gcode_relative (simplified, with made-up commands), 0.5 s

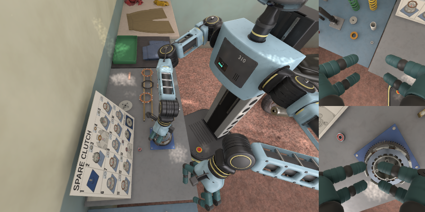R 506 84 769, 16 3 -99, -83 -54 -14, 16, tips 19 -16 109, 19 16 109, -19 18 109, -19 -16 109. L 512 348 894, 45 11 -89, 1 -99 -12, 41, tips 19 28 113, 19 -28 113, -19 -28 113, -19 28 113. Base. Camera 653 348 1450, -27 -52 -81, -91 42 4

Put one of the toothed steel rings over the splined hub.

T1 G91 G1 X-0.3 Y0.5 Z13.9 A0.0 B0.0 C0.0 S15.2
T1 M100 (index) 0.0 -1.1 0.0
T1 M100 (middle) 0.0 -1.4 0.2
T2 G91 G1 X0.0 Y0.0 Z0.0 A0.0 B0.0 C0.0 S40.6
